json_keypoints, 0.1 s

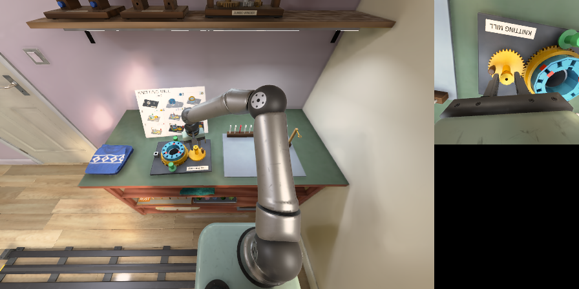R 526 272 84, 0 0 -100, -31 95 0, 33. Base. Head 0 50. Camera 9 150 724, 64 0 -77, 0 -100 0
{"arm": {"points": [525.6, 272.8, 204.5, 533.9, 247.2, 84.5, 517.7, 297.6, 84.4]}, "base": [0.0, 0.0, 0.000], "head": [0.002, 0.873]}

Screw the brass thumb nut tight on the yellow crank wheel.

{"arm": {"points": [525.5, 272.8, 204.5, 532.3, 252.0, 84.6, 519.2, 292.9, 84.4]}}
